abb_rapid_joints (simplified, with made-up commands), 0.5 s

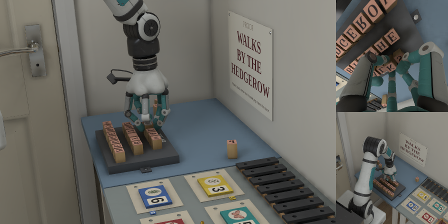R joints -15 33 113 -2 34 26, 532 126 49, 1 -1 -100, 99 -16 1, 16, tips 0 -23 146, 26 -9 108, 7 10 147, -7 10 147, -26 -8 108. Torso joints 670. Camera 107 -1126 559, 33 88 -34, 93 -37 -6
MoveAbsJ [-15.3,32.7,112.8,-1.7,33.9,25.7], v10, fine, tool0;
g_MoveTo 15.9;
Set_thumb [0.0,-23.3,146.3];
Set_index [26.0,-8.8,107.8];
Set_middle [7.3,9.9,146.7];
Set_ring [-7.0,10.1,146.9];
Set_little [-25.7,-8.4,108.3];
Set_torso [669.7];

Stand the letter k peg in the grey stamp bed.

MoveAbsJ [-15.4,34.1,112.7,-1.7,32.6,25.8], v30, fine, tool0;
g_MoveTo 1.4;
Set_thumb [0.0,-13.9,142.0];
Set_index [26.1,-8.9,108.0];
Set_middle [4.3,3.4,143.3];
Set_ring [-4.0,3.4,143.2];
Set_little [-26.2,-8.4,108.8];
